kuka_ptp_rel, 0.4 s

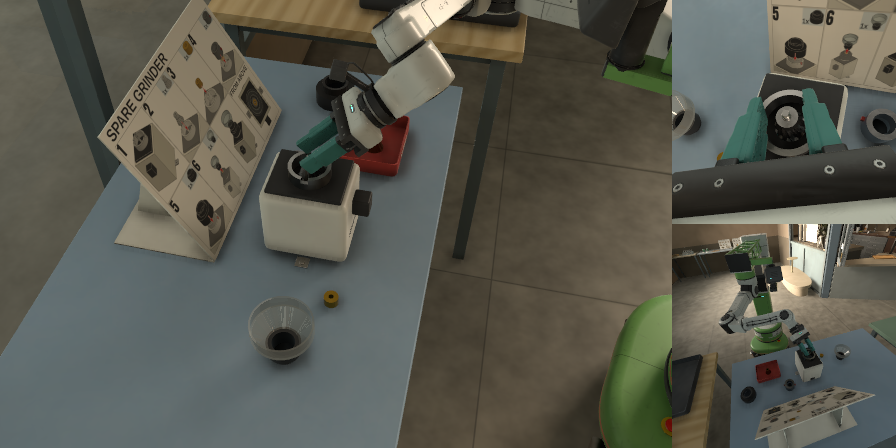R joints 15 84 -80 103 -135 68 55, 847 376 198, 64 47 -61, 59 -81 0, 37. Torso joints 310. Camera 424 1096 981, 30 -58 -75, -89 -46 0

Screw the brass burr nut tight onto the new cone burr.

PTP_REL {A1 -9.40, A2 8.64, A3 -1.49, A4 -10.10, A5 16.58, A6 5.11, A7 -22.27}
GRIP(39.8)
